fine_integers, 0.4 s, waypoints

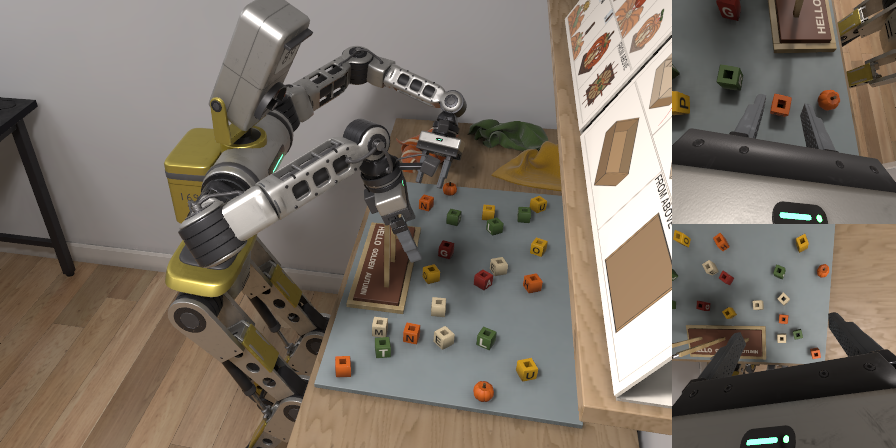R 440 -255 302, 37 8 -93, 21 -98 0, 110. L 430 263 86, -20 -61 -77, -95 30 0, 47. Base. Camera 538 -1213 1027, -19 78 -59, 98 21 -4
43956,-25495,30185,-30302,-3172,-5878,11000,43021,26338,8570,14913,-20358,5382,4730,0,0,0

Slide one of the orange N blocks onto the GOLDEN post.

43993,-25487,30179,-30302,-3172,-5872,11000,42593,24706,4139,14621,-20523,5263,4730,-13,0,-1
